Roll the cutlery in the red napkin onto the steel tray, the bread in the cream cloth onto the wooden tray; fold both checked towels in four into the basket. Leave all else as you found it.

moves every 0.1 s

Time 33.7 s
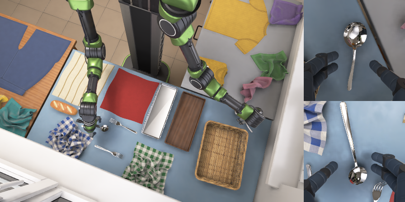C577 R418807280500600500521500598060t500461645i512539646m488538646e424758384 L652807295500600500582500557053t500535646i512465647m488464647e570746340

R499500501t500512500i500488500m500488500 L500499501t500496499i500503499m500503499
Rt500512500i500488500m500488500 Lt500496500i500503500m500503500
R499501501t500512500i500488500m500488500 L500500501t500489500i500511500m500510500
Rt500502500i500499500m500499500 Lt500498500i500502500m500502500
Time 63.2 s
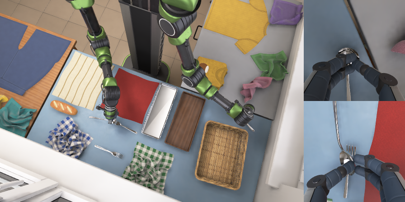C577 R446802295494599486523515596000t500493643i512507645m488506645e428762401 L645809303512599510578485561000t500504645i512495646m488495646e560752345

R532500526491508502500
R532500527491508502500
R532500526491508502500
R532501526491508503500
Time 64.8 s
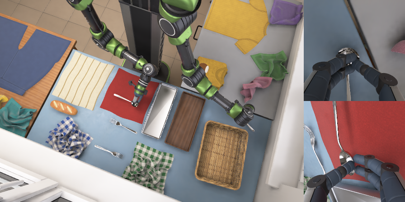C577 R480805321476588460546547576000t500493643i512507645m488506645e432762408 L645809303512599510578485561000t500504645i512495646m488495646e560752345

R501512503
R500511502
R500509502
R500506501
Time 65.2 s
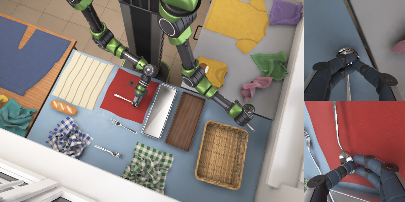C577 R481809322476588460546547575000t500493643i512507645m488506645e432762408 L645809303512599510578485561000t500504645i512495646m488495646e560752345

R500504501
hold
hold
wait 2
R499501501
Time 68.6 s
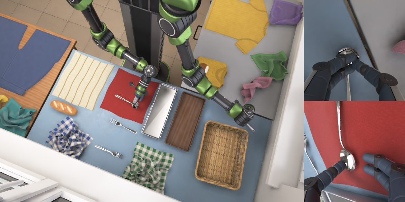C577 R481811322476588460546547576031t500476645i512523646m488524646e432762408 L645809303512599510578485561000t500504645i512495646m488495646e560752345

R499488500
R499485500
R499483500
R499482499
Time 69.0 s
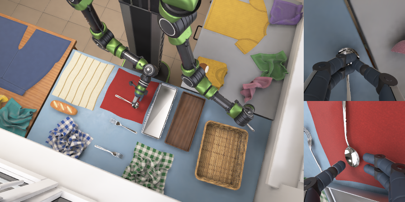C577 R481806321476588460546547576031t500475645i512524646m488524646e432762408 L645809303512599510578485561000t500504645i512495646m488495646e560752345

R498481499
R499481499
R499484500
R499487500
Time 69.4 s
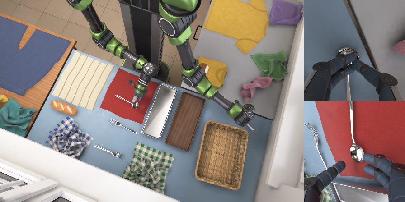C577 R481801321476588460546547576031t500475645i512524646m488524646e432762408 L645809303512599510578485561000t500504645i512495646m488495646e560752345

hold
hold
hold
hold
R498499498
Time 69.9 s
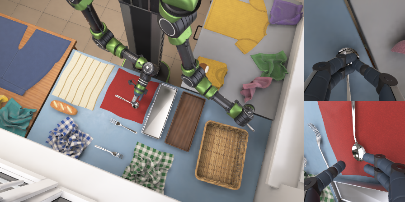C577 R480800321476588460546547576031t500475645i512524646m488524646e432762407 L645809303512599510578485561000t500504645i512495646m488495646e560752345

R496499495501500499500 L499499501
R492499488504499498500 L498498500499499501500t500501500i500500499m500500499
R488500481506499496500 L497498500498499502500t500504500i500497500m500498500
R484500474508498495500 L496498499498498502500t500510501i500492501m500492501
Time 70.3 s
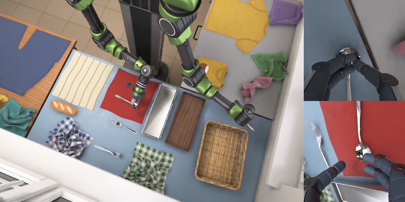C577 R478800317478591464546542578031t500475645i512524646m488524646e433762407 L645809303510599509577487562000t500506645i512494646m488494646e560752345

R482500470509498494500 L496498499497498503500t500506501i500495501m500495501
R480499467510498494500 L496498499497498503500t500509500i500492500m500492500
R479500466511498494500 L496498499497498503500t500504500i500496500m500496500
R479500465511498494500 L496498499497498503500t500507500i500493500m500493500
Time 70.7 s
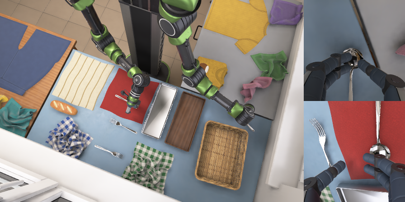C577 R472800306485595474547530583031t500475645i512524646m488524646e434762402 L644808302507600506576491564011t500515645i512486647m488486646e561752345

R479500465511498494500 L496498498497498503500t500504500i500496500m500496500
R479500465511498494500 L495498498497497503500t500506500i500493500m500493500
R479500466510498494500 L495497498i500496500m500496500
R479500465510498494500 L495497499497498503500t500506500i500494500m500494500
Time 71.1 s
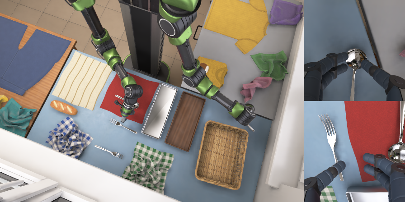C577 R467801297491598484547518586031t500475645i512524646m488524646e436760394 L642808302504600504575494566022t500520645i512481647m488481647e561752345

R479500466510498494500 L496498499497498503500t500504500
R480500468510498494500 L496498499497498503500t500505500i500495500m500495500
R483499472509498495500 L496498499498498502500i500496500m500496500
R486499478507498496500 L497498499498498502500t500503500
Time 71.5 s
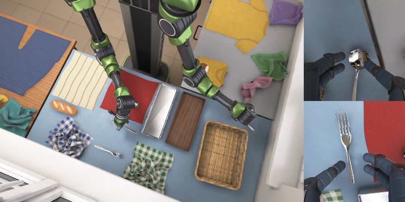C577 R461801287497600496546505589031t500475645i512524646m488524646e437757384 L641808301501600501574498568033t500526645i512476647m488476647e561752345

R490499485504499497500
R494499492
hold
hold
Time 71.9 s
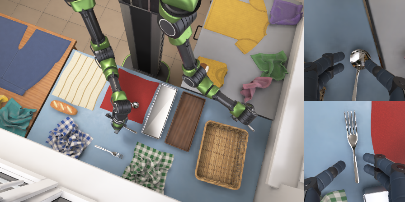C577 R459801282500600499545501589031t500475645i512524646m488524646e437756379 L641808300500600500573500568036t500527645i512474647m488474647e562751345

R499499501500500500500
L499499501
hold
R500499501t500499500
Rt500492503i500507503m500507503
Rt500476505i500524505m500523505
Rt500461503i500540503m500537503
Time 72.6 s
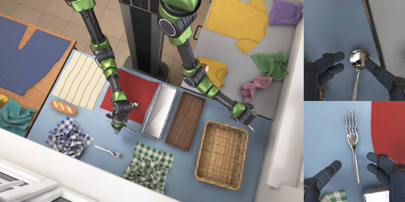C577 R459801282500600500545500589058t500462649i512537651m488537650e437756379 L641808300500600500573500568036t500527645i512474647m488474647e562752345

Rt500460498i500541498m500539498
Rt500470495i500530495m500531495
Rm500518496
hold
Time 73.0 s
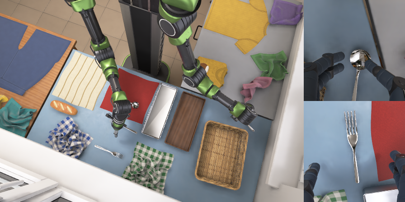C577 R459801282500600500545500589126t500427646i512571647m488571647e437756379 L641808300500600500573500568036t500527645i512474647m488474647e562752345

hold
R499500501t500501500i500501500m500499500
R499501501t500504502i500497501m500497501
R499503501t500504500i500497500m500497500
R500504501t500509500i500491500m500492500
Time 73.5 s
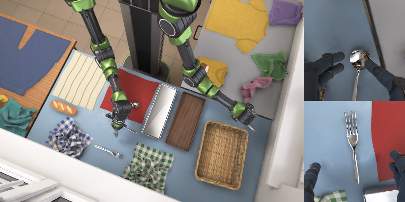C577 R459802282500600500545501589125t500429646i512571647m488571647e437756379 L641808300500600500573500568036t500527645i512474647m488474647e562752345

R500505501t500503500i500501500m500499500
R500505501t500505501i500497501m500496501
R500505501t500504499i500495499m500496499
R499505501t500510499i500490499m500490499
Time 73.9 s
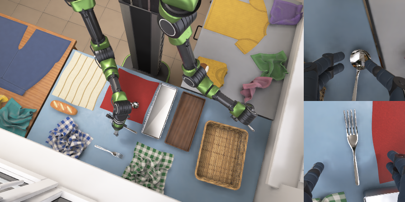C577 R459803282500600500545500589112t500436646i512565648m488565648e437756379 L641808300500600500573500568036t500527645i512474647m488474647e562752345

R499504501t500509499i500491499m500491499
R499504501t500510499i500490499m500490499
R499504502t500510500i500489500m500489500
R500505502i500488500m500488500
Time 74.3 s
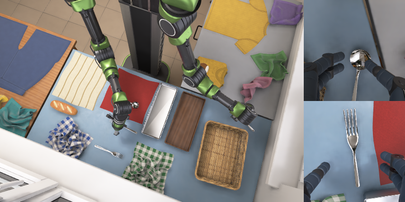C577 R459805282500600500545501589088t500448645i512553647m488552647e437756379 L641808300500600500573500568036t500527645i512474647m488474647e562752345

R500505502t500502500i500499500m500499500
R500505501t500506500i500497500m500497500
R499505501t500503500i500497500m500497500
R499505501t500511493i500488493m500488492
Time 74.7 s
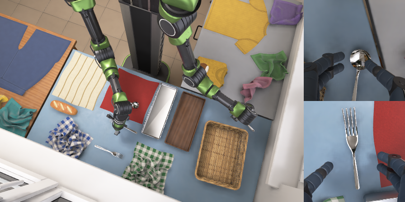C577 R459807282500600500545500589078t500453645i512548646m488547646e437756380 L641808300500600500573500568036t500527645i512474647m488474647e562752345

R499504501t500512488i500488491m500488490
R499504501t500513485i500487485m500487485
R500504501t500508493i500494495m500495496
R500505501t500502500m500498499
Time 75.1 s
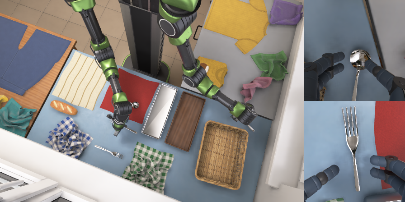C577 R459808282500600500545501589050t500467632i512534635m488534635e437756380 L641808300500600500573500568036t500527645i512474647m488474647e562752345

R500505501t500501497i500498496m500498496
R500505501t500507496i500491495m500491495
R499505501t500509496i500490495m500490496
R499504501t500509499i500491499m500490499
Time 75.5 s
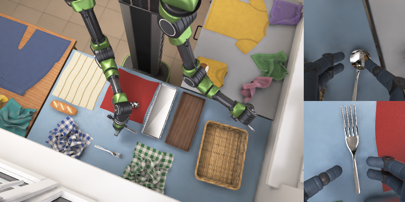C577 R459810282500600500545501589036t500473630i512526631m488526631e437756380 L641808300500600500573500568036t500527645i512474647m488474647e562752345

R499504501m500495500
R500505501t500505500i500495500m500495500
R500505502t500501499i500499499m500499499 L500500500
R500505501t500504498i500497499m500497499 L500501500
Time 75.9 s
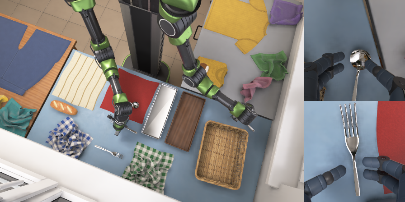C577 R459812282500600500545500589026t500478630i512521631m488521631e437756380 L641808300500600500573500568036t500527645i512474647m488474647e562752345

R499504501t500503500i500497500m500497500 L500501500
R499504501t500503499i500498500m500498500 L500501500
R499504501t500505498i500496499m500496499 L500501500
R500505501t500501500i500499500m500499500 L500501500
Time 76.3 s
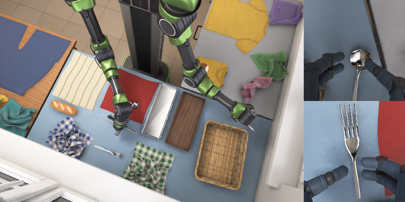C577 R459813282500600500545501589018t500482628i512518630m488518630e437756380 L641809300500600500573500568036t500527645i512474647m488474647e562751344

R500505501t500499501 L500501500
R500505501 L500501500
R500504501 L500501500
R499504501 L500501500
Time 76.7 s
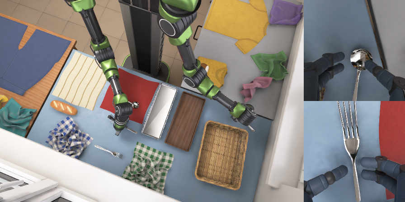C577 R459815282500600500545500589020t500481629i512518630m488518630e437756380 L641809300500600500573500568036t500527645i512474647m488474647e562751344

R499504501 L500501500
R499504501 L499501500
R500504501 L499501501
R500503502 L499501501
